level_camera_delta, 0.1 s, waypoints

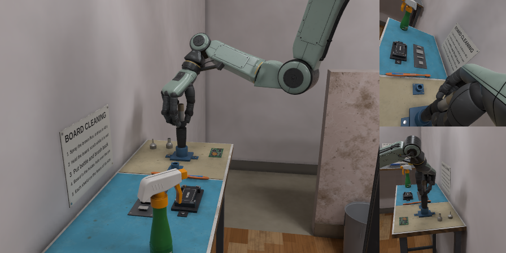R -35 322 1109, 2 100 0, -75 1 -66, 28, tips 20 30 149, 31 77 150, 8 77 149, -14 52 67. Camera 457, 0 30 95, 100 2 0

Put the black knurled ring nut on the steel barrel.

R500502500500544500486t501508499i499496499m500495498r500499500
